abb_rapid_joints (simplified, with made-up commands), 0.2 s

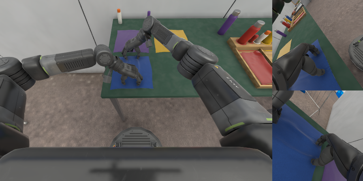R joints 80 1 -72 31 103 -70 -70, 610 29 815, 0 1 -100, -2 100 1, 59, tips 14 8 124, 24 80 125, 6 83 125, -10 40 66, -22 39 59. L joints 78 37 -89 105 91 -49 -27, 413 25 815, 1 -2 -100, -2 100 -2, 61, tips 15 -4 124, 24 -81 126, 6 -79 125, -10 -40 66, -22 -39 60. Torso joints 244. Base. Head 0 57. Camera 102 1 1313, 47 0 -88, 0 -100 0
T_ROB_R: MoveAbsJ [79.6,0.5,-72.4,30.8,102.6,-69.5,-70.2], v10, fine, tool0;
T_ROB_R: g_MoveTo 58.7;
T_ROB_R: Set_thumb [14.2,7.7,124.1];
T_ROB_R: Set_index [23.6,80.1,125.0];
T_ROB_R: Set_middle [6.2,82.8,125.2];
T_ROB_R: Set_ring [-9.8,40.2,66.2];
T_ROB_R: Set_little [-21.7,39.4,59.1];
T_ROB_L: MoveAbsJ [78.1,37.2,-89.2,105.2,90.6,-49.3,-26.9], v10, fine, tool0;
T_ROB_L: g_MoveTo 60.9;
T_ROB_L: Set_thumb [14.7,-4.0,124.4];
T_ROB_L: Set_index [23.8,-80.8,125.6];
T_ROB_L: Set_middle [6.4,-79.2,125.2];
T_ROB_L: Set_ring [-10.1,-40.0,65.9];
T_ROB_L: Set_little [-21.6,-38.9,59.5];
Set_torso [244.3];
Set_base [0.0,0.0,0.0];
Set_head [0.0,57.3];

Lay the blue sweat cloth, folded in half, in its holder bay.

T_ROB_R: MoveAbsJ [79.4,0.3,-72.4,30.2,102.6,-69.5,-70.5], v20, fine, tool0;
T_ROB_R: g_MoveTo 24.1;
T_ROB_R: Set_thumb [17.2,38.7,119.1];
T_ROB_R: Set_index [22.6,68.1,124.0];
T_ROB_R: Set_middle [6.2,68.8,122.2];
T_ROB_R: Set_ring [-9.8,40.2,63.2];
T_ROB_R: Set_little [-20.7,39.4,56.1];
T_ROB_L: MoveAbsJ [77.6,37.3,-89.2,105.0,90.8,-48.9,-27.5], v10, fine, tool0;
T_ROB_L: g_MoveTo 23.3;
T_ROB_L: Set_thumb [16.7,-39.1,119.4];
T_ROB_L: Set_index [22.8,-68.8,123.6];
T_ROB_L: Set_middle [6.3,-69.2,122.2];
T_ROB_L: Set_ring [-10.1,-40.0,62.9];
T_ROB_L: Set_little [-20.6,-39.9,57.5];
Set_base [0.1,0.0,0.0];
